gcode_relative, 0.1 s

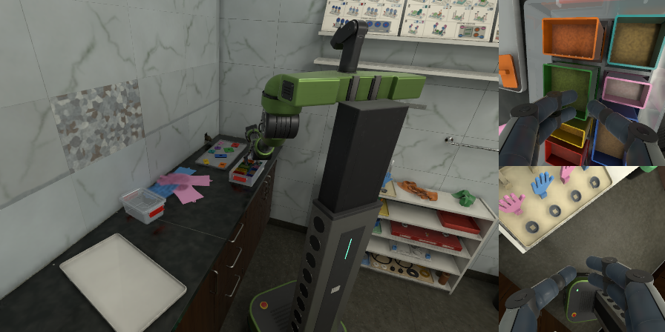R 440 -607 189, -29 -21 -94, -92 -23 33, 12, tips 0 -15 145, 12 14 147, -12 14 146. L 691 19 68, 24 22 -94, -67 -67 -33, 12, tips 0 15 145, 12 -14 147, -12 -14 146. Base. Camera -691 725 866, 79 -40 -46, -43 -90 6

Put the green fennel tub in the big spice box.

T1 G91 G1 X0.0 Y0.0 Z0.0 A0.0 B0.0 C0.0 S12.9
T2 G91 G1 X0.0 Y-0.1 Z11.2
